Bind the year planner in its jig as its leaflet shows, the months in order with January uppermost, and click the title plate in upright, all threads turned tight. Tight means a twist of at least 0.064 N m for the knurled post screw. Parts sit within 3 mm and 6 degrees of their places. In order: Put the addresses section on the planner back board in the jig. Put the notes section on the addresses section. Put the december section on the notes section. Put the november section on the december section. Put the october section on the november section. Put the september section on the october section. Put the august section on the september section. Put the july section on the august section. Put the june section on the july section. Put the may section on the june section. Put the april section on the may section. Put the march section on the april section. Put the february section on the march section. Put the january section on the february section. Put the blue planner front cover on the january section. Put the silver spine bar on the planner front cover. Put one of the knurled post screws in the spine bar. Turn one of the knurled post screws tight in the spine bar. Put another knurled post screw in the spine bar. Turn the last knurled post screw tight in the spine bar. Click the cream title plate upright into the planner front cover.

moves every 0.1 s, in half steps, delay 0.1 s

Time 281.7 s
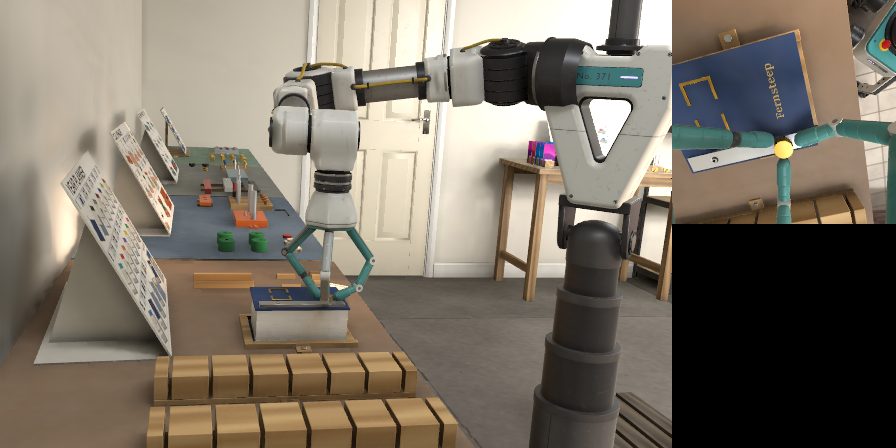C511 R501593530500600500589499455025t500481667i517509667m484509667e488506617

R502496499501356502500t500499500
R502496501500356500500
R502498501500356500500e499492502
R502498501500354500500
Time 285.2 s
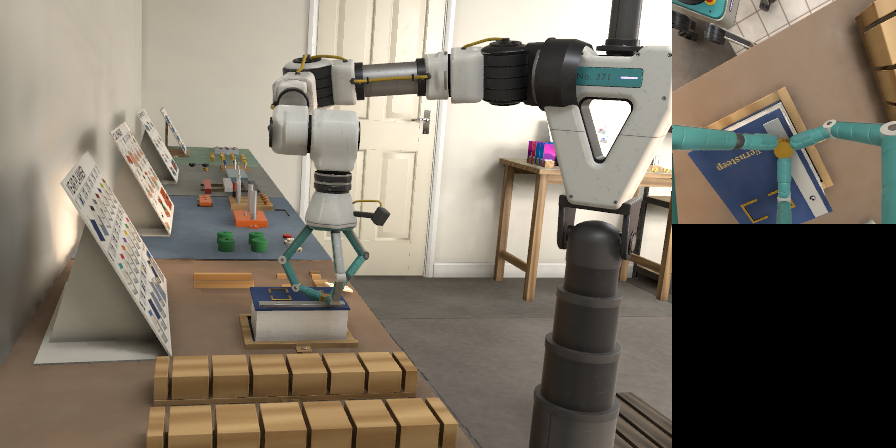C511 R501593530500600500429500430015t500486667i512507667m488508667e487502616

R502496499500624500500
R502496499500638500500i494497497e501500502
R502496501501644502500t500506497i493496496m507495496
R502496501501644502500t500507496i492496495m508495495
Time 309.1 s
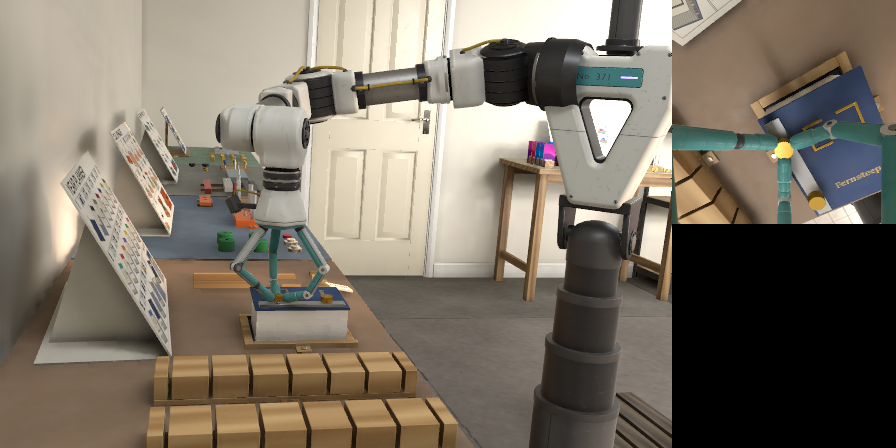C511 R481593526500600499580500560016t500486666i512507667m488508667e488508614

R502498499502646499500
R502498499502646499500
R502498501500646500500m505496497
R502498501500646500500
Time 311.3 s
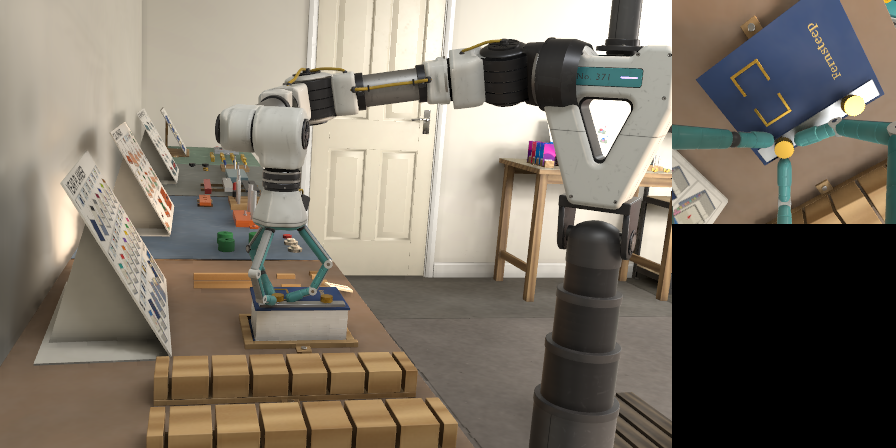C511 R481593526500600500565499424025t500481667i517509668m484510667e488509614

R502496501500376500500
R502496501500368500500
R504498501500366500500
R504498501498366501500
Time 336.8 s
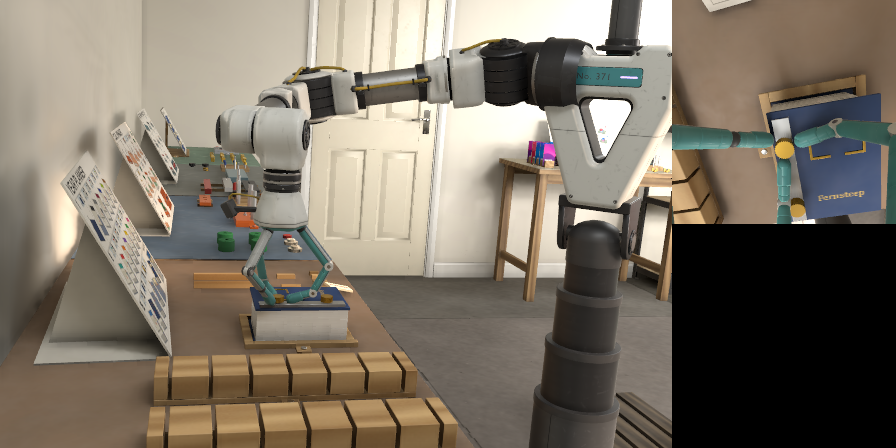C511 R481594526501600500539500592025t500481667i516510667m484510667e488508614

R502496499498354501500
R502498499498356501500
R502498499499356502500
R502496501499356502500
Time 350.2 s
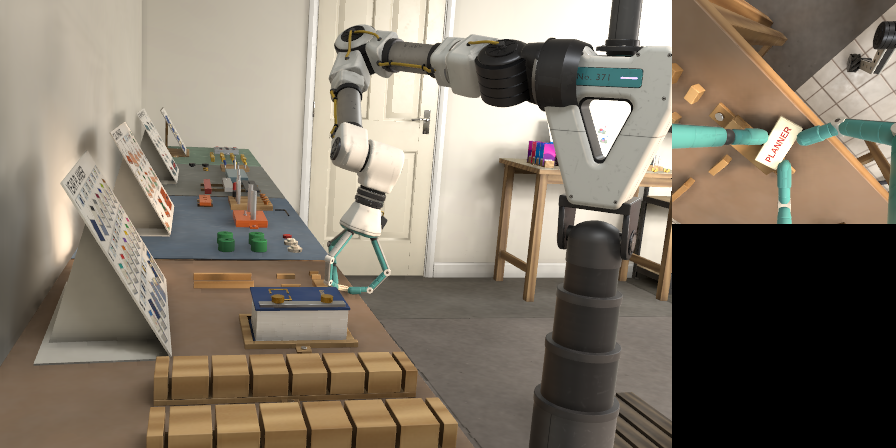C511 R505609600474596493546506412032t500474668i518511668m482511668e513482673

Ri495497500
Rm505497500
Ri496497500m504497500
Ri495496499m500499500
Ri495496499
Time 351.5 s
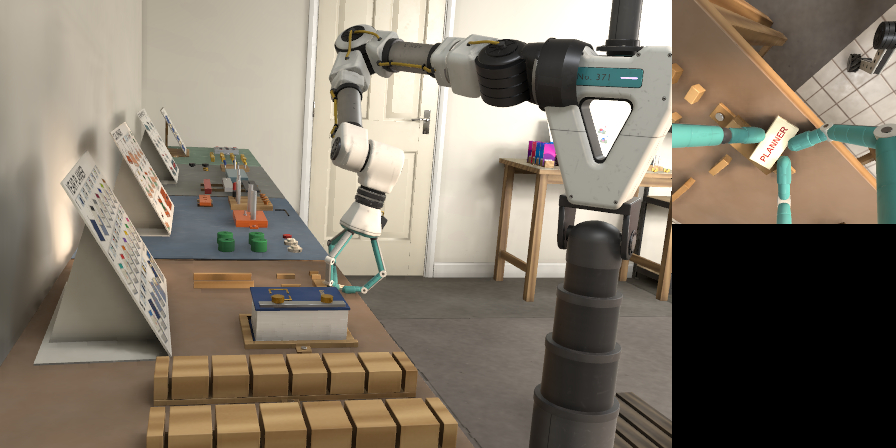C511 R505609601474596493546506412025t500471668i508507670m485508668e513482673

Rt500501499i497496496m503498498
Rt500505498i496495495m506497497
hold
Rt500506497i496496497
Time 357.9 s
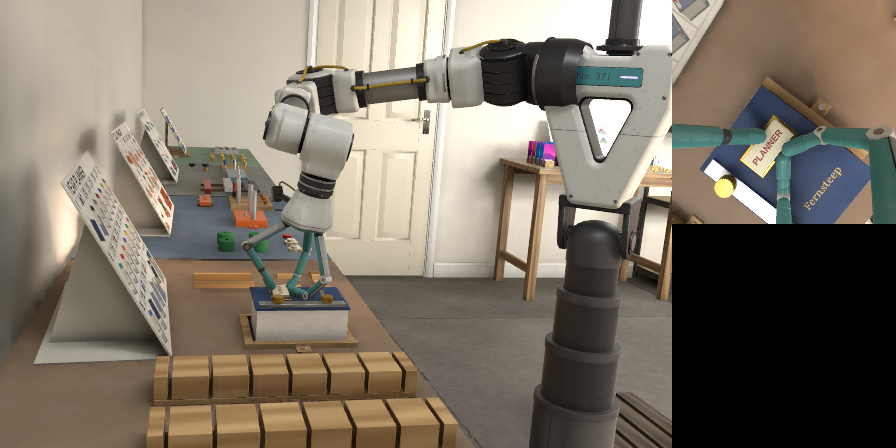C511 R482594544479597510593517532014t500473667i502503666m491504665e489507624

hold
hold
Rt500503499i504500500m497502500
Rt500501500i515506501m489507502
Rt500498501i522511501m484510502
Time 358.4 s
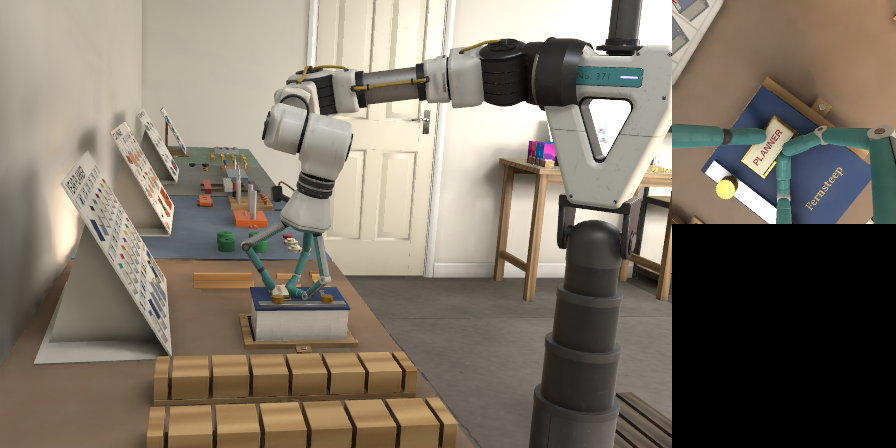C511 R482594544479597511593517532016t500473667i504504666m490505665e489507623

Ri520511501m485509502
Ri511506500m487508502
Rm489506503
Rm491506503
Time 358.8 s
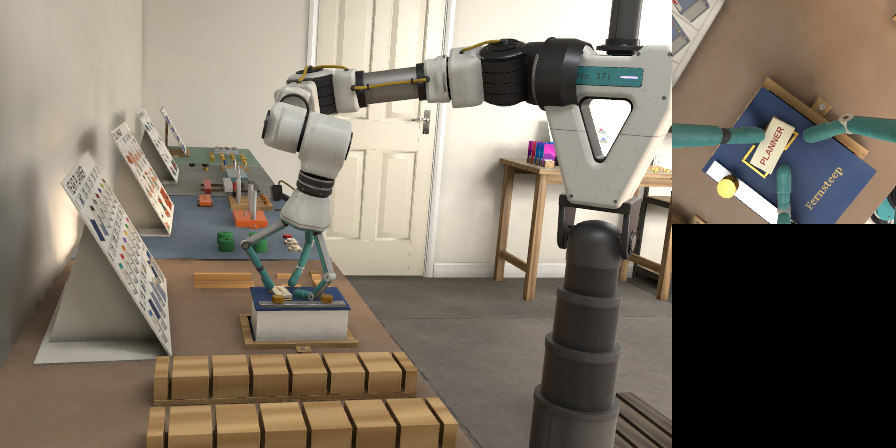C511 R482594544479597510593517531044t500471668i526515667m477513665e489507624

Rm492505504
hold
Rm493504505
R504500501
R504496501m493504505
R502490499
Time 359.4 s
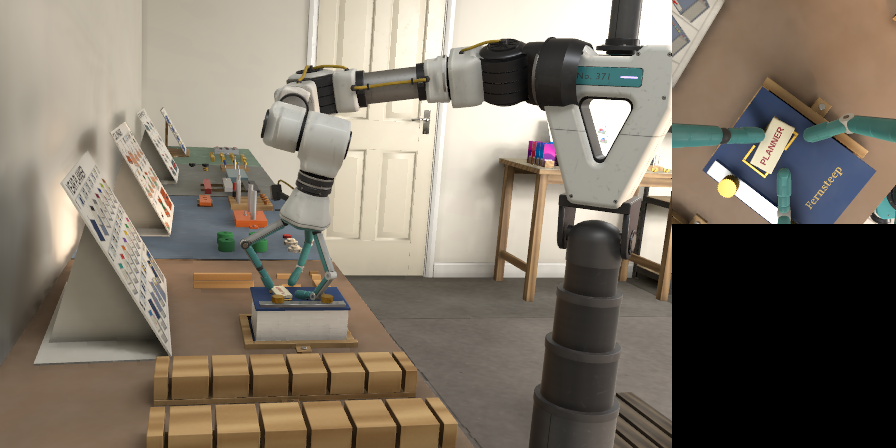C511 R482594544479597510593517531046t500471668i526515667m474515666e489507624

R502484499501504502500m494504504
R501482498498524501500m496503503
R501484496494546500500
R498488494491566499500m504498499
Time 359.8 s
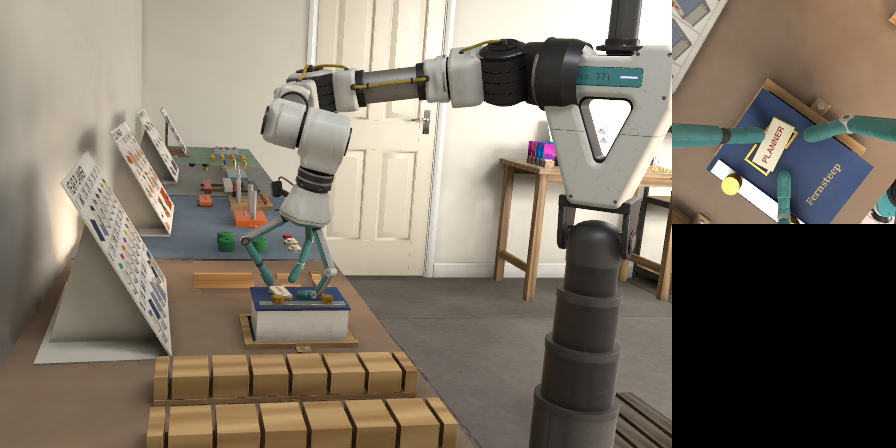C511 R482592544480597511595517528051t500471668i526515667m468518671e489507624

R498492494489576497500m506496497
R498494494489582497500
R498496494486584496500
R498496494486584496500
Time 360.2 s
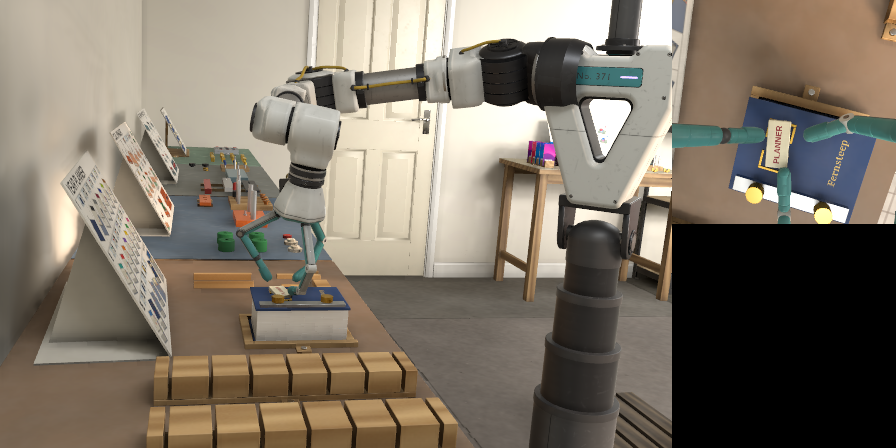C511 R482591543486598512598516487047t500471668i526515667m474515668e489508623

R499496496487584498500
R499496496487584498500e501496510
R499496496487584498500
R498496494486584496500
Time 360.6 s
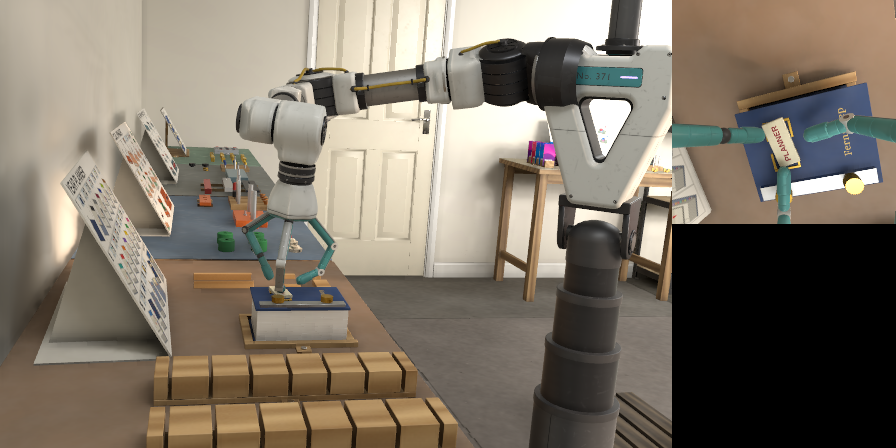C511 R482591542493599509580511442046t500471668i526515667m474515668e489508624

R499496496488584495500
R499498496486584496500
R501496496489578497500
R501496498491556499500
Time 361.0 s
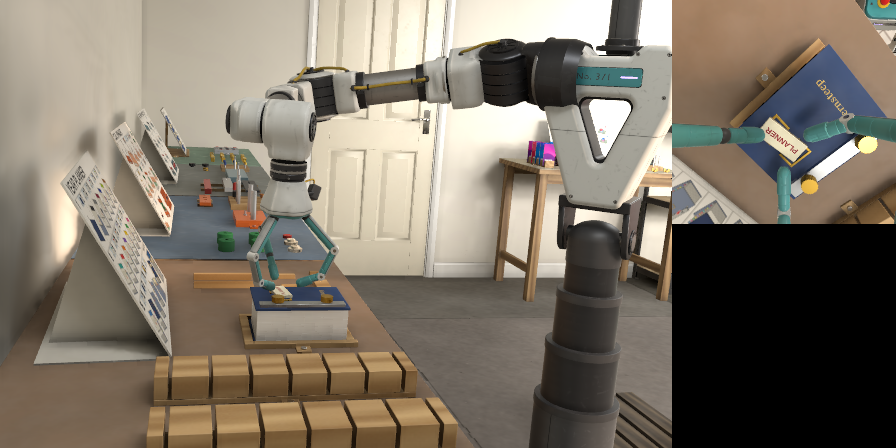C511 R481591541499600504544504410046t500471668i526515667m474515668e490508626

hold
R502498501498512499500
hold
hold
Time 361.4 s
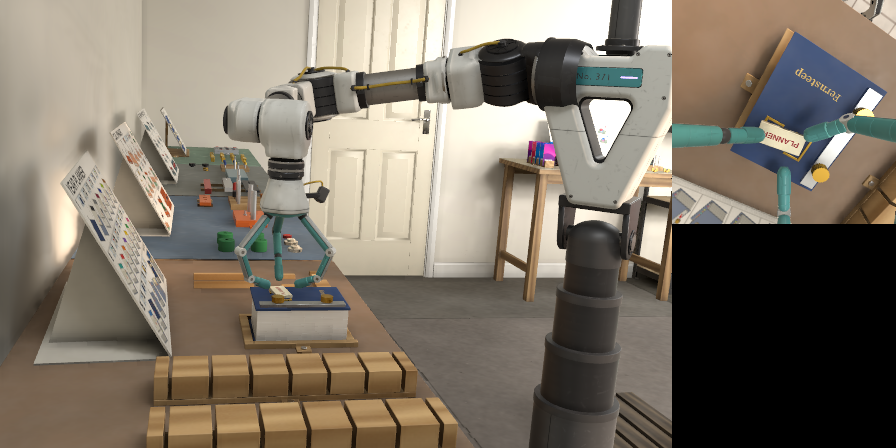C511 R481591540500600500521500402046t500471668i526515667m474515668e490508628

hold
R502498506500492500500t500504500i496498501m504498500
R499502511501484502500i496498501
R497504518499478502500t500501500i499500500m501499500
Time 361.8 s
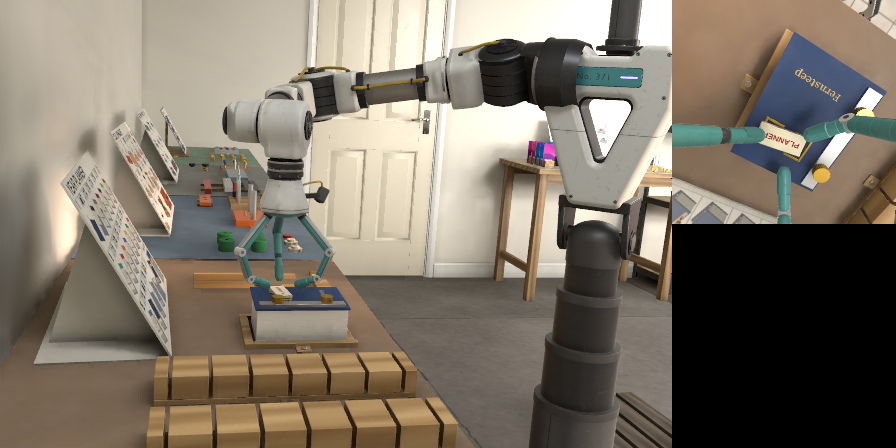C511 R481591541500600500521500402045t500472668i525514667m475514668e490508628

R497506518499478502500t500505498i495497498m505497498
R498506515498482501500t500501500i499500500m501500500
R499508511500488500500
R500510506500492500500t500498501i502501501
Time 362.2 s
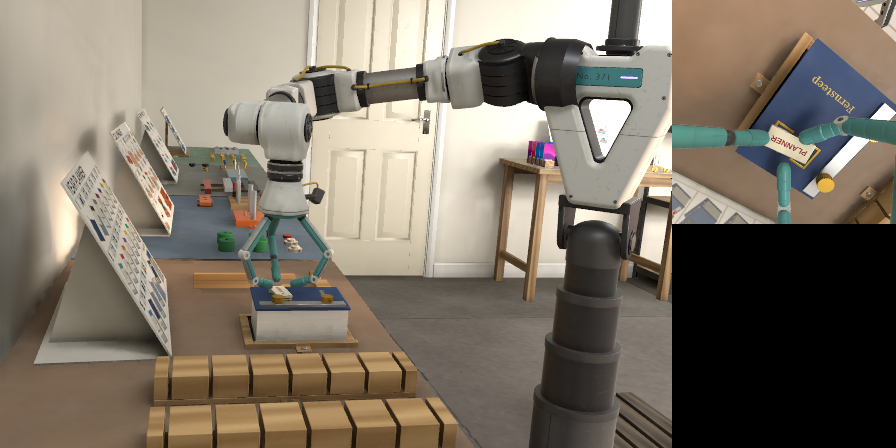C511 R480592543499600500533500405034t500477667i520512667m480512667e491507631

R501512504i501500500m499500500
Rt500499500
hold
hold
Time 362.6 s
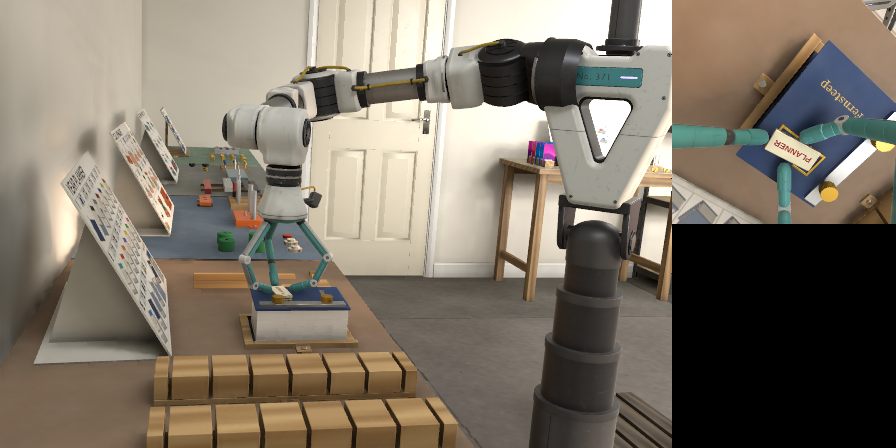C511 R480594544500600500536500407037t500475668i522513668m478513668e491507632

hold
Rt500505500i495497500m504498500
hold
Rt500505500m504497500
Rt500505500i495497500m504497500
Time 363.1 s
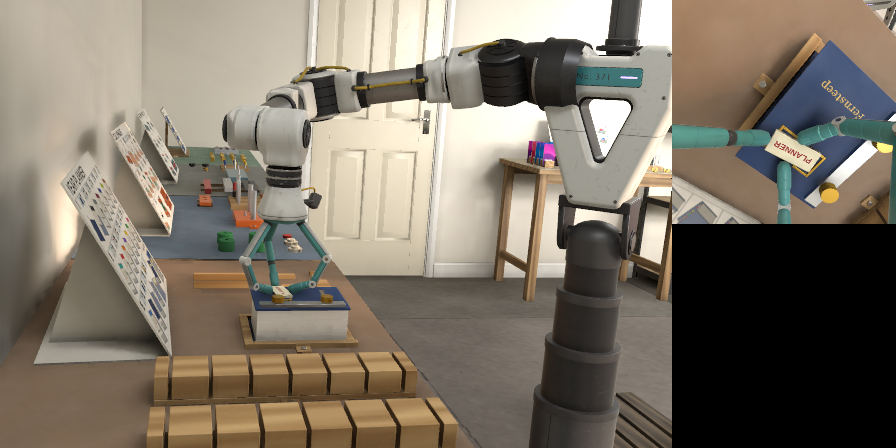C511 R480594544500600500536500407030t500478668i518510668m481511668e491507632

Rt500501499i499499499m501500499
Rt500502498i496498497m504498497
Rt500503497i494497496m506497496
Rt500502499i496498498m504498498
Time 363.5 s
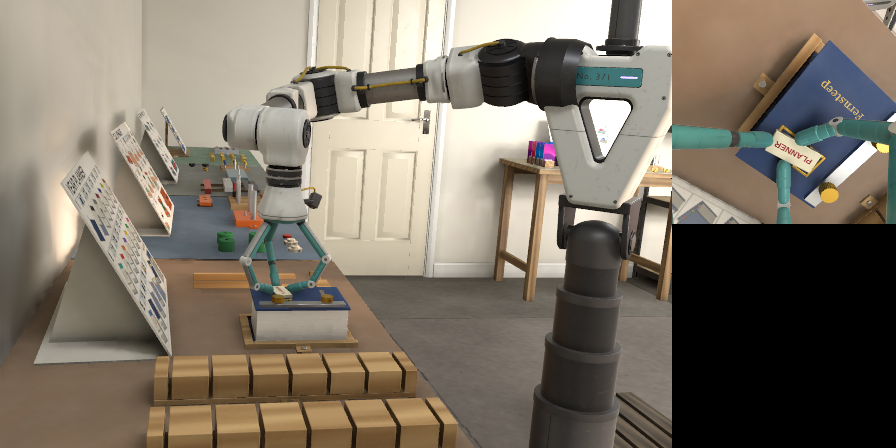C511 R480594544500600500536500407027t500481667i518509667m481510667e491507632

R504494499500502500500
R504488499500504500500
R505484496500512500500
R505482494500526500500
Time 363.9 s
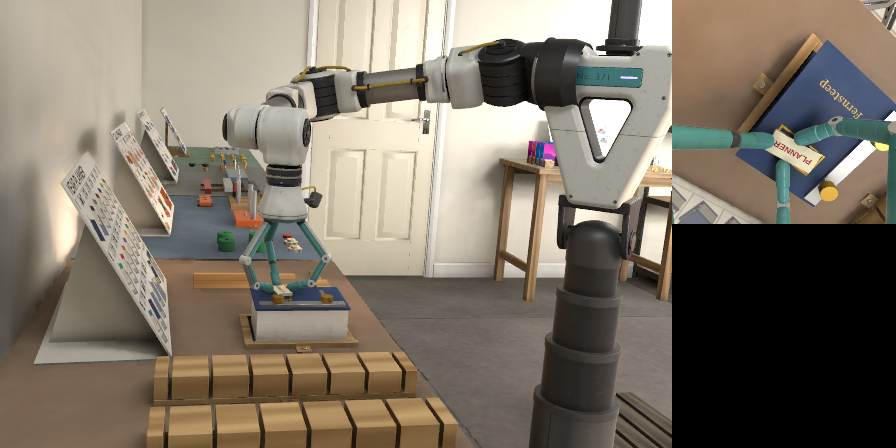C511 R480594544500600500534500406026t500482666i518509667m482509667e491507631

R506486494500530500500m503500499
R505490494
hold
hold
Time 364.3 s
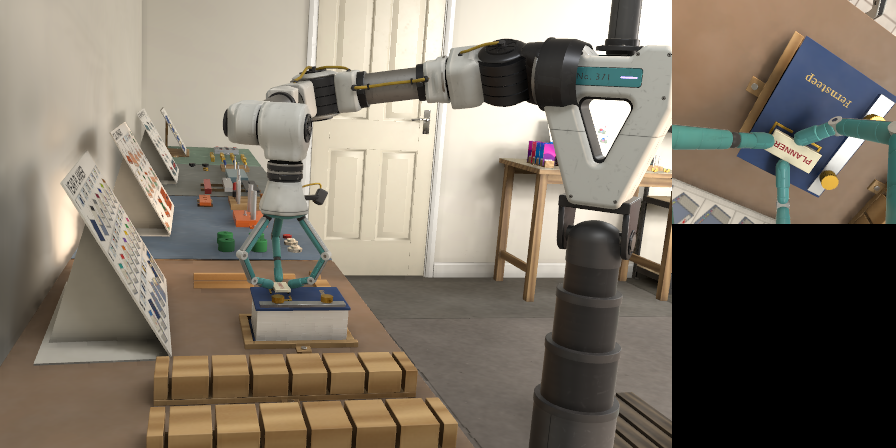C511 R481592543500600500521500402026t500482666i518509667m481509667e491507631

hold
hold
R502504501507502504500m504499499
R503512503512504507500
R503514503512504507500
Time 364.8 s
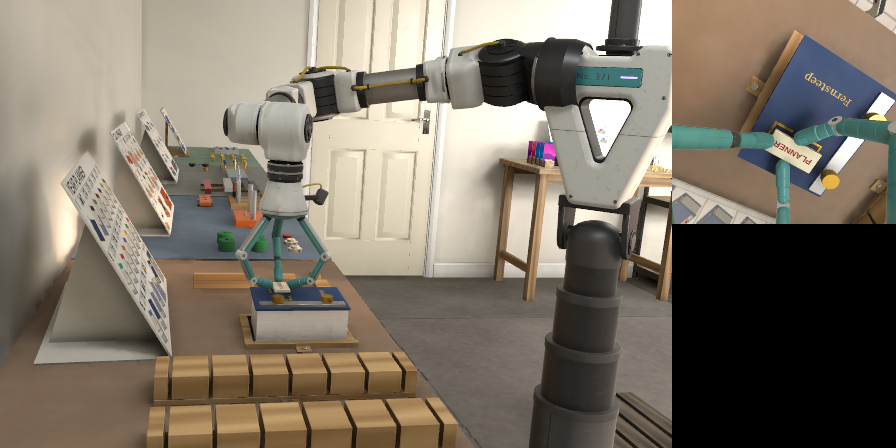C511 R480592543499600502520502402026t500482666i518509667m481509667e490507630

R503510503
R503504503
hold
hold
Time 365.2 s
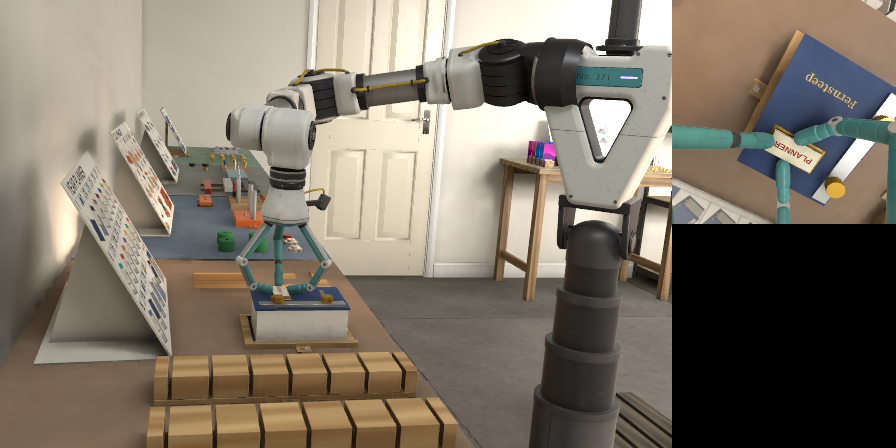C511 R480594544497600506519506402026t500482666i517509667m481509668e490509627

hold
Ri497500499m503499498
Rt500497501i500501500m501501499
Rt500494501i503503500m498502500
Rt500494501m498503500
Ri503503501
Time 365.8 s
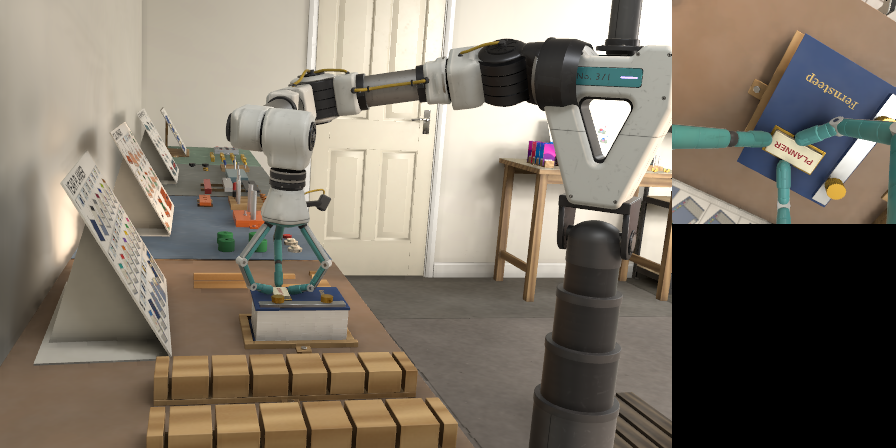C511 R480594544497600506519507402031t500478667i519510667m481511667e490509627

hold
R504492499i501501500
R503482497498500499500
R505476490495500497500
R505476482490498495500
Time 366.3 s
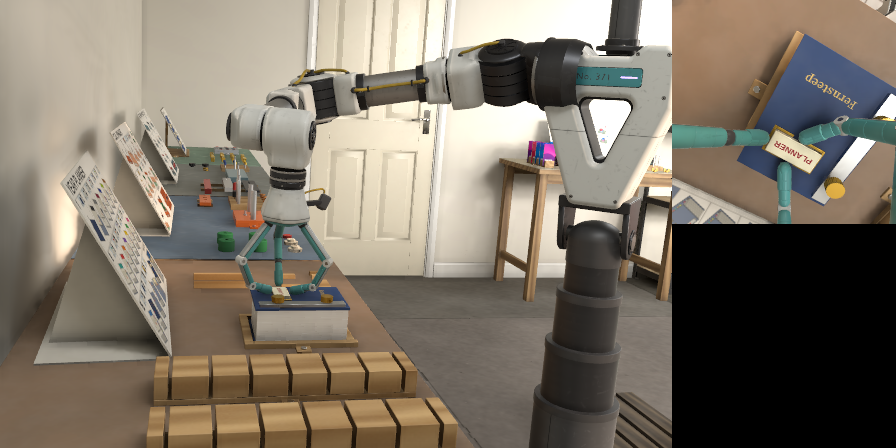C511 R480594543497600506519506402036t500476667i521512667m479512667e490509627

R507482481488498495500
R504490486
hold
hold
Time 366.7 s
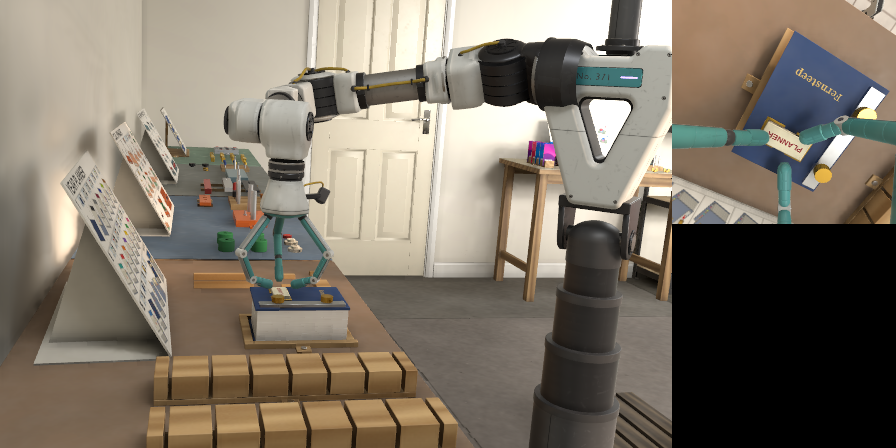C511 R481591540499600500520501402036t500476667i521513667m479512667e490508628

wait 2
R502496501t500502500i498498500m502498500
Rt500508500i493496500m507496500
Rm506496500
Rt500505497i494496497m506496497
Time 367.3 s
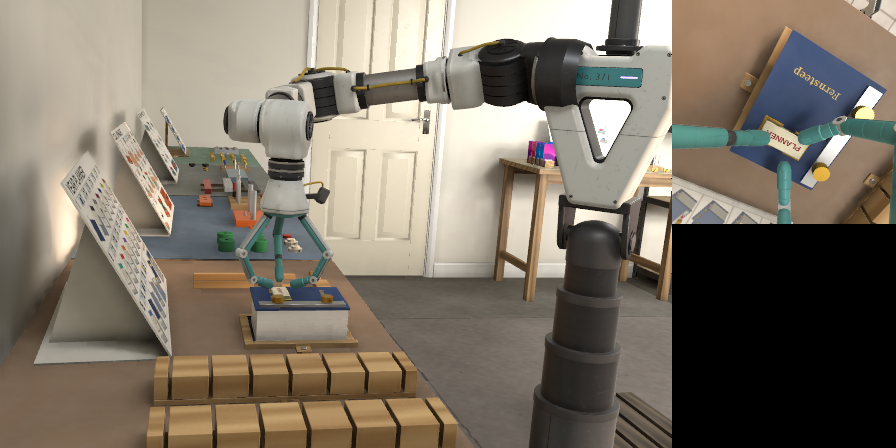C511 R481591540499600500520500402030t500479667i519511667m482511667e490508628

Rt500501500i499499500m501499500
Rt500501500i499499500m501500500
Rt500508497i491495496m509495496
Rt500501501i499500501m501499501
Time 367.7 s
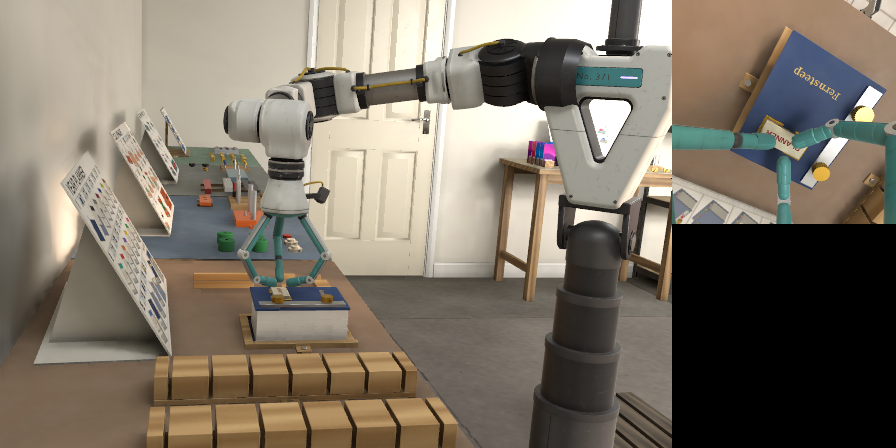C511 R481591540499600500520500402020t500484667i514508667m486508667e490508628

Rt500500501i499500500m501499500
Rt500507497i492495496m508496496
Rt500501501i500500501m500500501
R504506499t500503499i496498499m504498499
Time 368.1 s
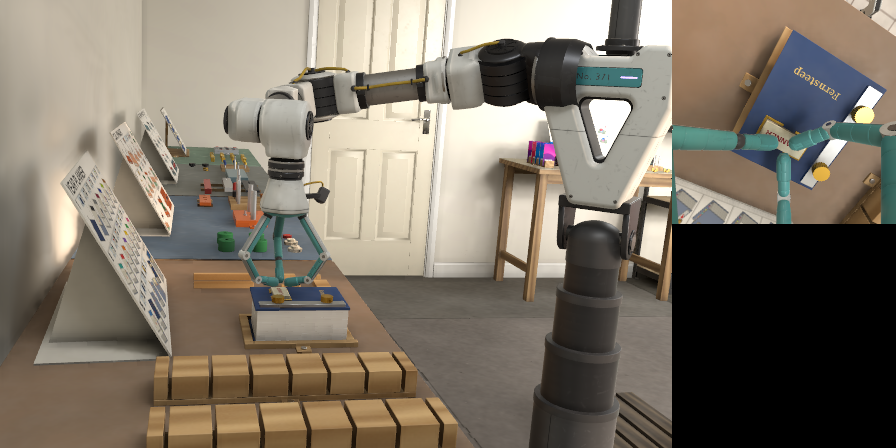C511 R481591540499600500520500402009t500488666i509505665m491505665e490508628

R504516499499500498500t500496504i505503504m495503504
R504520499
R502518499
R502516499t500499500
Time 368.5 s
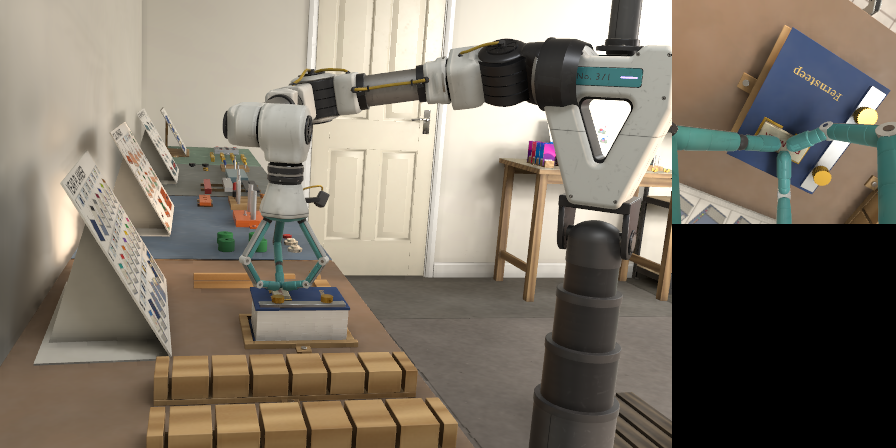C511 R481593540500600500520500402009t500489667i510505667m491505667e490509628

R504516501
R504520501
R502524501
R502524501t500498503i500501502
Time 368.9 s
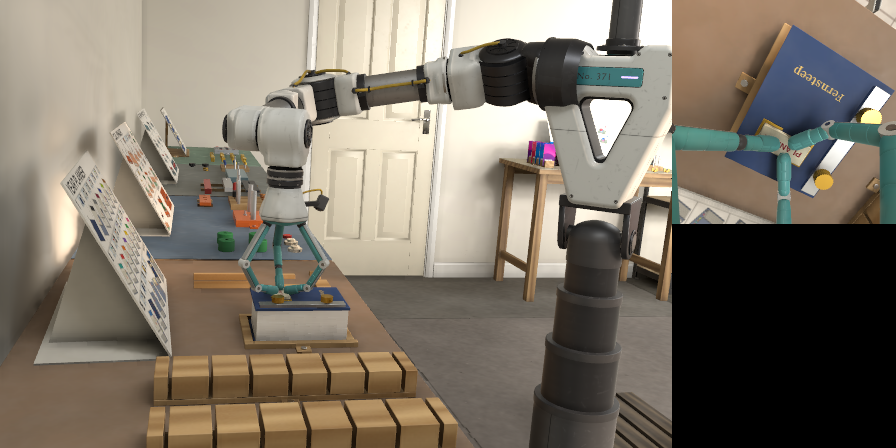C511 R481594540500600499520499402011t500489666i510506666m490506666e490509628

Rt500500501i498499500m502499500
Rt500503500i494497498m506497498
Rt500506498i491495496m509495496
Rt500507498i491495496m509495496
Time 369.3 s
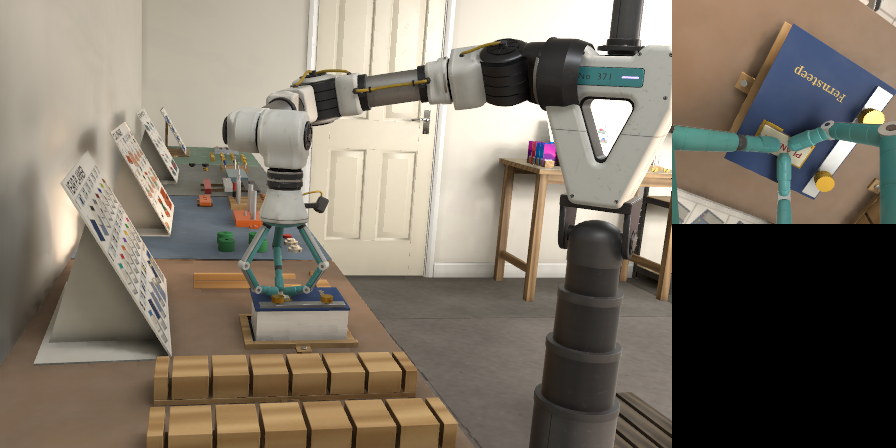C511 R481595540500600499520499402008t500489664i509505665m491505665e490510628

Rt500504500i495498499m505497499
R504514501t500500502i498500501m502499501
Rt500498503i500501502m500501502
Rt500497504i501502503m499501503
Rt500496504i502502503m498502503
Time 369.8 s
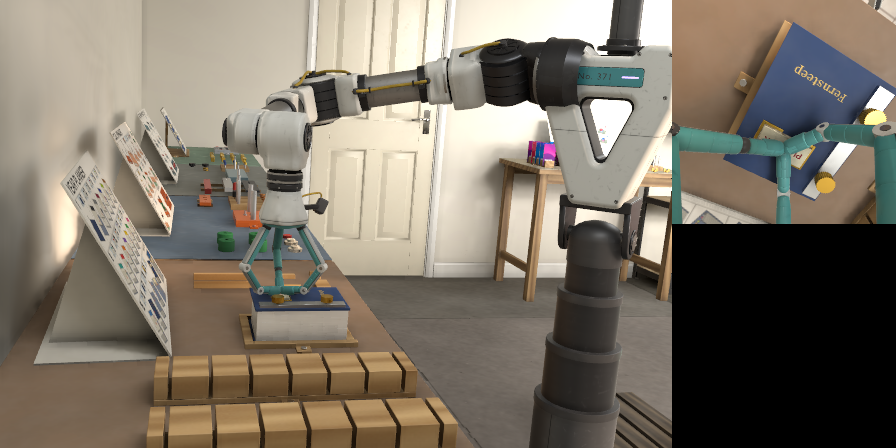C511 R481595540500600499520499402000t500494662i506502663m494503663e490510628

R504504501t500495504i503503503m497503503
R504488501t500490505i508506504m492505504
R503478503t500484505i513509504m487508504
R502478508t500484504i513508503m487508503
R501484510t500488502m491505501
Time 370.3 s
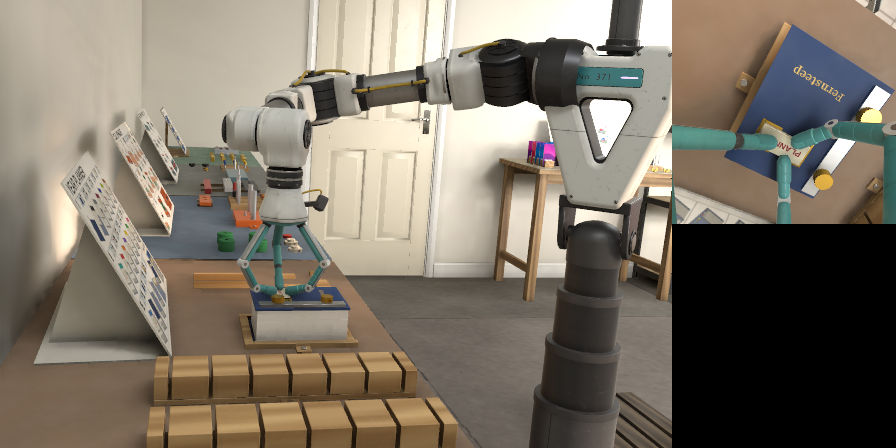C511 R481594540500600500520500402023t500481667i515509667m485509667e490509628

R503490510t500496500
R502494508
R502496508t500501500
R500496508
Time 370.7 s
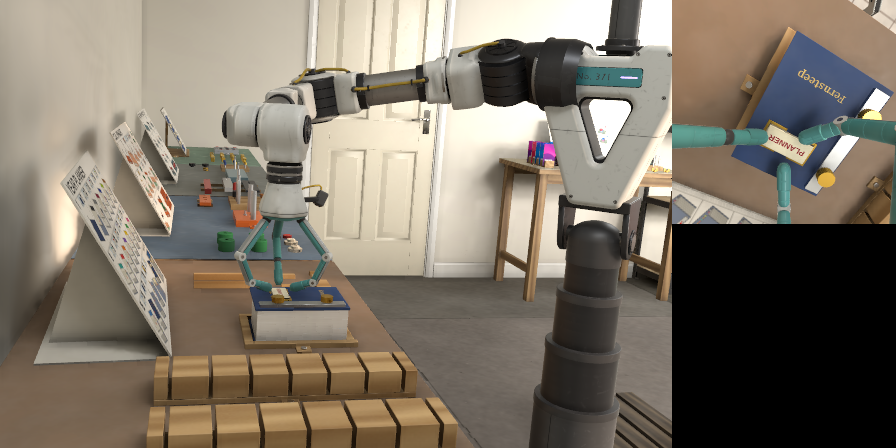C511 R481592541500600500520499402037t500475667i521512667m478512667e490508629

R500496508
R500498508
R502502506
R502506506
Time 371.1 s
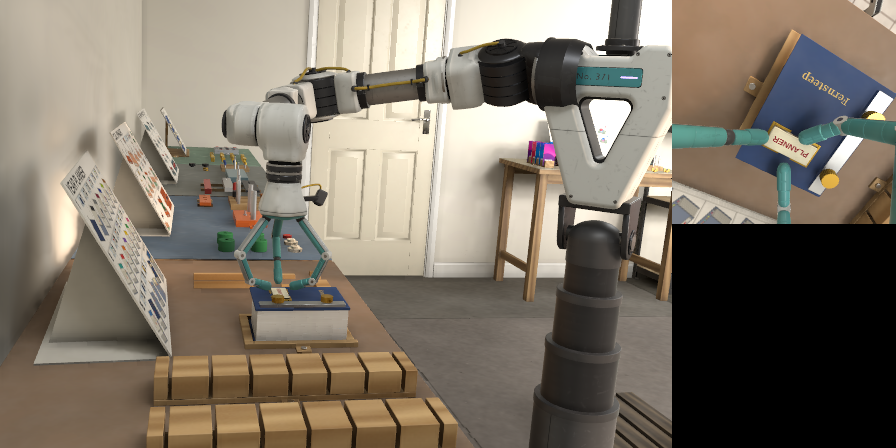C511 R480592543500600500520499402036t500475668i521512667m478512667e491508631

R503510503
R502510501
R502506501
hold
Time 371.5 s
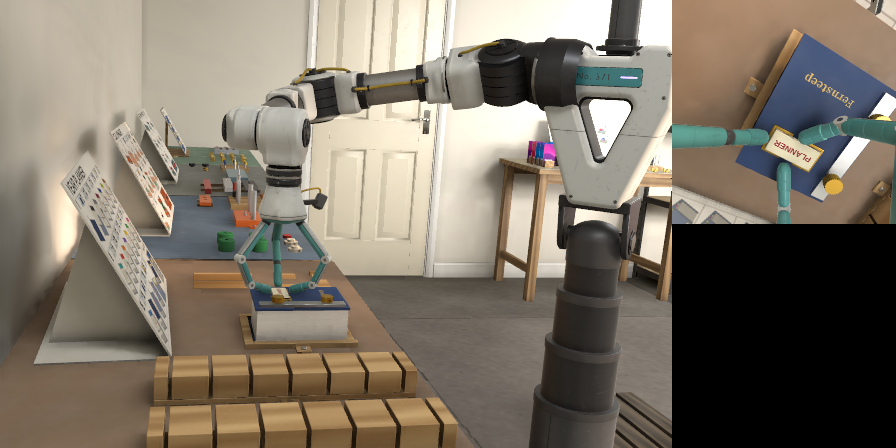C511 R480594543500600500520499402036t500475668i521512667m478512667e491508631

hold
hold
Rt500505500i496497500m504498500
hold
Rt500505500i496498500m504498500
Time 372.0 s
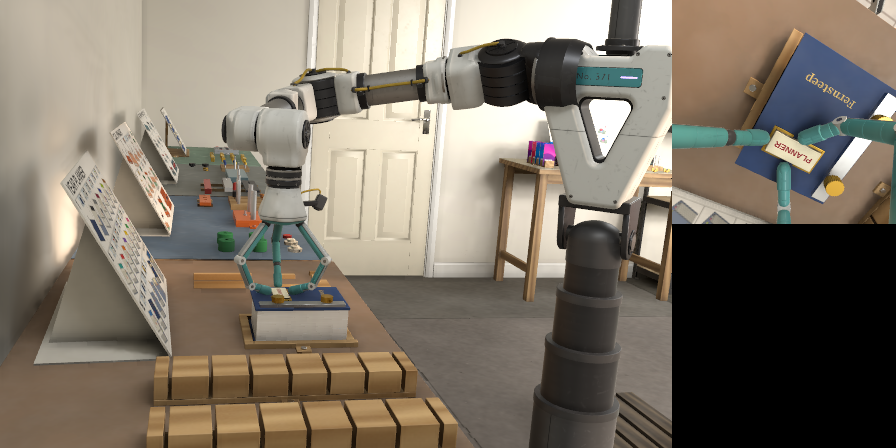C511 R480594543500600500520499402031t500478668i519511667m480511667e491508631

Rt500505500i496498500m501500500
Rt500505500i499500500
Rt500502498i497499498m503498498
Rt500503497i495497497m506496497
Rt500501498m505497497
Ri496499498m504498498
